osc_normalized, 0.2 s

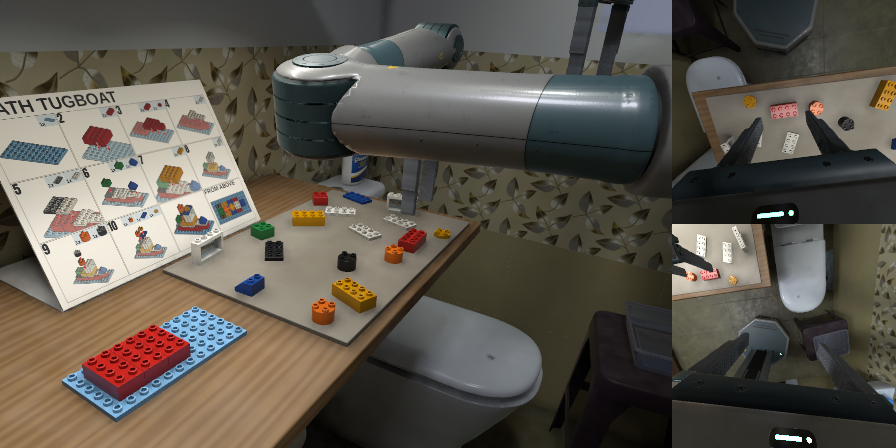R 407 -169 322, 0 0 -100, 0 -100 0, 128. L 534 138 97, 0 0 -100, -30 95 0, 79. Camera 32 829 385, 66 -65 -38, -68 -73 5

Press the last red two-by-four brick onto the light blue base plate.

[0.000, 0.000, 0.000, 0.000, 0.000, 0.000, -1.00, 0.003, 0.004, -0.140, 0.006, -0.004, -0.001, -0.24]
